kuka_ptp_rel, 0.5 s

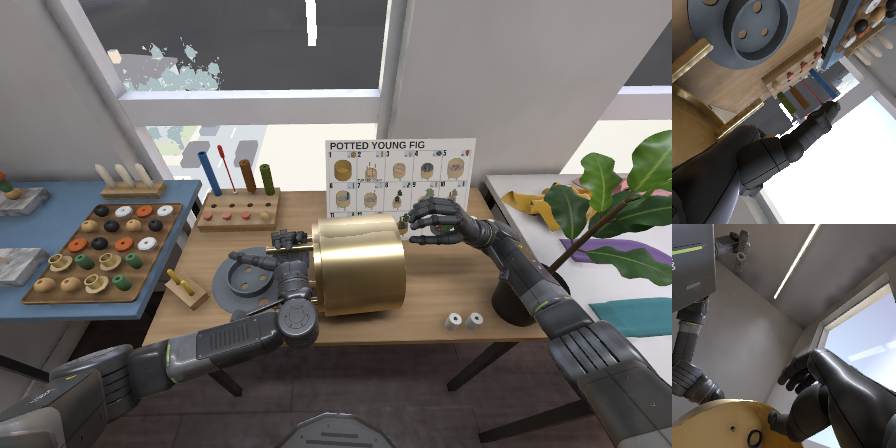R joints 42 27 -36 47 -22 98 77, 475 -142 240, -10 98 -18, -5 18 98, 36, tips 15 22 124, 21 72 125, 4 72 126, -12 73 121, -28 76 109. L joints 31 28 -71 108 124 86 89, 488 152 247, 75 20 63, -61 -18 77, 0, tips 112 -48 60, 20 -42 63, 5 -40 64, -2 -28 57, -25 -39 71. Torso joints 313. Base. Head 3 46. Camera 85 3 683, 67 4 -74, 5 -100 0

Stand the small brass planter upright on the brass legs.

R: PTP_REL {A1 3.37, A2 -7.37, A3 -2.22, A4 -8.64, A5 -1.34, A6 1.84, A7 -1.41}
R: GRIP(35.7)
L: PTP_REL {A1 -0.03, A2 0.00, A3 -0.03, A4 0.09, A5 -0.06, A6 0.07, A7 -0.05}
L: SET_index({index_x 1.3, index_y 0.4, index_z 1.4})
